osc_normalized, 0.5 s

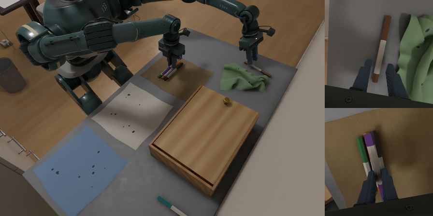R 377 160 52, -1 0 -100, 100 -2 -1, 12. L 663 405 39, 36 -6 -93, -19 -98 -1, 28. Base. Camera 835 -440 739, -40 44 -80, 79 61 -6

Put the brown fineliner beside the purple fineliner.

[0.005, -0.001, -0.122, 0.000, 0.000, 0.000, 0.84, 0.002, 0.006, -0.132, 0.000, -0.001, 0.014, 0.49, 0.000, 0.000, 0.000]
